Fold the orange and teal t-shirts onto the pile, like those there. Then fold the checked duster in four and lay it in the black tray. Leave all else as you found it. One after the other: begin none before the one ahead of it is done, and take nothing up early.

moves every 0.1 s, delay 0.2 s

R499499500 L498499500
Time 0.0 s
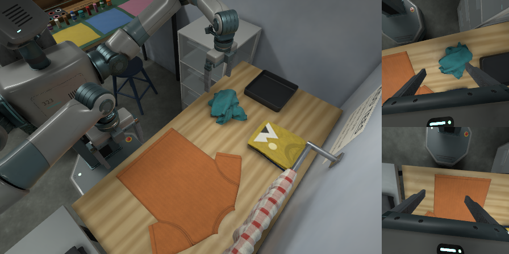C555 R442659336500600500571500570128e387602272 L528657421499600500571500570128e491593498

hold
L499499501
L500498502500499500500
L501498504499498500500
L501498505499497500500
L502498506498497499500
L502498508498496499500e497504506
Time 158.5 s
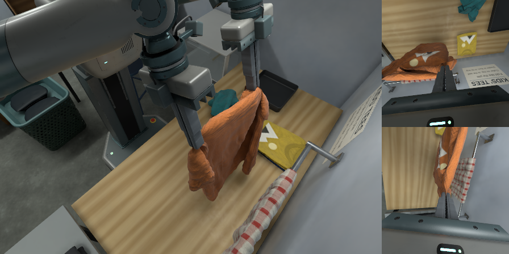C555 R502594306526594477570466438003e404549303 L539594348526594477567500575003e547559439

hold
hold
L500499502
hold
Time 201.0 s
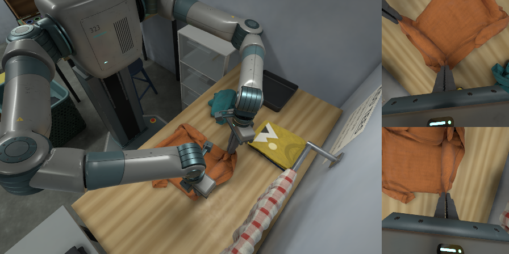C555 R505681309511599503574494433004e416592296 L538681351493599489475509596002e553613442

R483479509 L489479516501523498500
R483478509501500502500 L489478515500523498500
R483478510 L489478516500523498500
R482478510501500502500e490486498 L488478516500523499500
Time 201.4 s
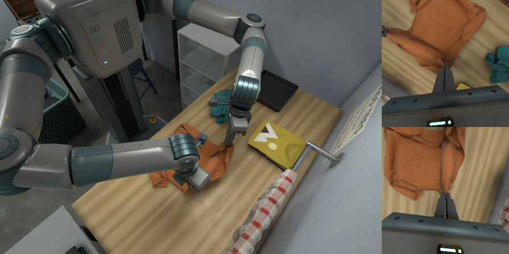C555 R500674312509600504574495433004e412588295 L535674356493599491502509600002e555609445

R482478510e492484499 L488477516500524499500
R482478510501499502500e492486499 L488478515500524499500
R482478510501500503500 L488479515499523499500
R482479510 L489480515500522499500
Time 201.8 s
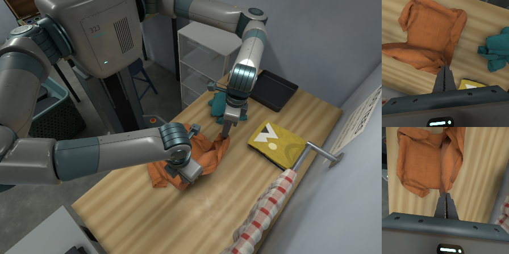C555 R494666315508600504574497433004e407583294 L531667361492599493530509595002e557605448

R482480510501500502500 L489480514500522499500e502487503
R483481509501500502500 L489480513500522500500
R483481509501500502500 L490481513500521500500
R485482508 L490482513500520500500
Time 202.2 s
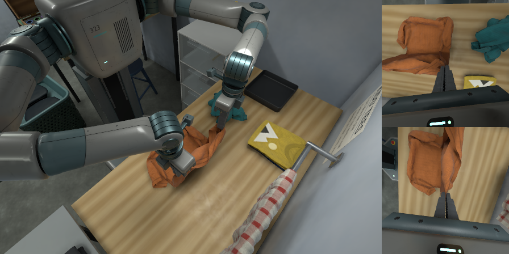C555 R488659319505600506574500433004e403578293 L527660366492600494554509583002e558601450

R485484509500499502500 L490484512499519499500
R486485508500499502500 L491485511499518499500
R486485507501500502500 L491485511500517499500
R487486507501500502500 L492486510500516500500
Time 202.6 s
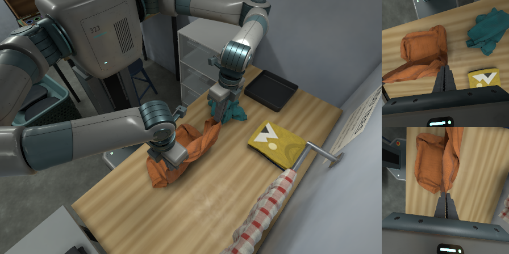C555 R483654321503600506575501434004e400575293 L524654370491600496573509568002e559597452

R488487507501500502500 L492487510500515500500
R489488507 L492488509500514500500
R489488506500500502500 L493489509500513500500
R489489506 L493489508500513500500
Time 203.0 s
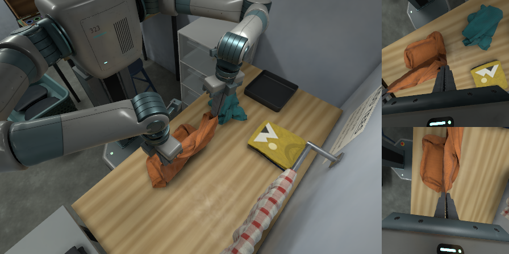C555 R478649323501600507575504434004e397573293 L521649373491600497585509552002e559595453

R490490506 L493490507500512500500
R490490505501500501500e497493501 L493490507500512499500
R491491505 L494491507500511499500
R493493504
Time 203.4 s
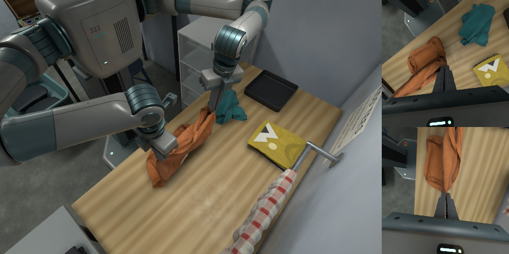C555 R475646325500600507575505434004e395571293 L519646375491600498592509539002e559594453

R496497503500500501500 L498497503500504500500
R499498501 L499499502
hold
hold
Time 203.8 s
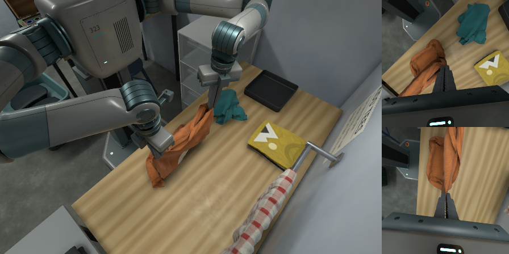C555 R473644326499600508575506434004e393569293 L518644377491600499595509531002e559592453

L499499501
hold
hold
hold
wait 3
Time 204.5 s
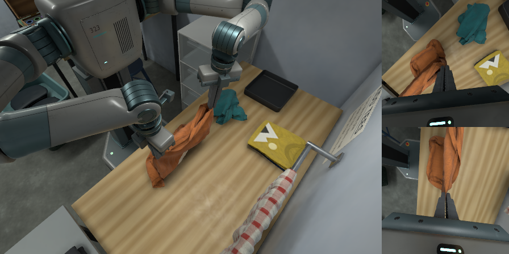C555 R473644326499600508575506434004e394569293 L518644377491600499595509531002e559592453

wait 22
R496494504 L496494504499503500500
R492489507 L493489507499507500500
R489484509 L490483510499511500500
R487482510 L489481511500512500500
R486480510 L489479512500513500500
R486478510501500501500 L488478512500514500500
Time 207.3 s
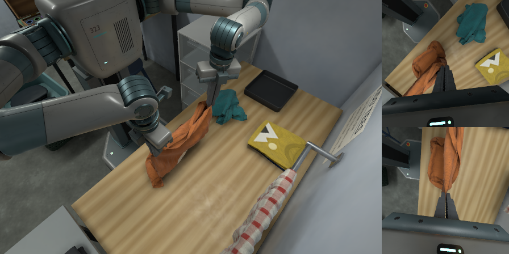C555 R471641328499600507575506434004e392567293 L516642378491600499597509524002e559591454

R485475511 L487475513500516500500e499485500
R484472512501500502500 L486471514500517500500e499476503
R483468512 L486468515499519500500e498467506
R482465513 L485465516499520500500e497469504
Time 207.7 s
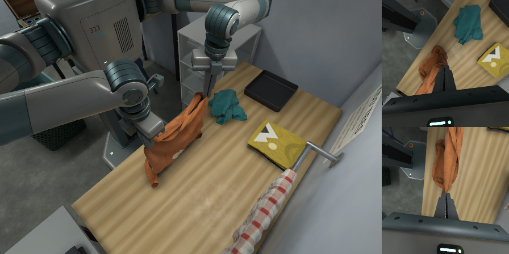C555 R467634331499600508575506434004e389564294 L512634382491600500599509508002e559587454

R483462513500500501500 L485462516499521500500e496470503
R482460513 L485460515500522500500e494466503
R483459512500500502500 L485459515500521500500e493465503
R483458511 L486458514500520500500e491462504
